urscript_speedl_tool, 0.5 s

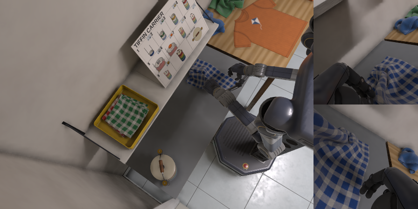R 318 1419 686, -5 100 -3, -65 -1 76, 28, tips 15 26 125, 24 68 126, 7 68 125, -10 40 66, -22 39 60. L 161 1307 570, 2 98 22, 55 17 -82, 0, tips 14 -40 125, 24 -50 126, 6 -52 126, -10 -43 56, -22 -41 51. Base. Camera 1484, -12 93 34, 99 13 0

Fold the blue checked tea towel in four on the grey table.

speedl(in_tool([0.008, -0.040, 0.078, 0.01, -0.01, 0.00]), a=5) # right
rq_move(181) # right
set_thumb([0.000, 0.000, 0.000]) # right
set_index([0.000, 0.000, 0.000]) # right
set_middle([0.000, 0.000, 0.000]) # right
set_ring([0.000, 0.000, 0.000]) # right
set_little([0.000, 0.000, 0.000]) # right
speedl(in_tool([0.000, 0.001, 0.000, 0.00, 0.00, 0.00]), a=5) # left
rq_move(255) # left
set_thumb([0.000, 0.000, 0.000]) # left
set_index([0.000, 0.000, 0.000]) # left
set_middle([0.000, 0.000, 0.000]) # left
set_ring([0.000, 0.000, 0.000]) # left
set_little([0.000, 0.000, 0.000]) # left
set_base([0.000, 0.000, 0.000])
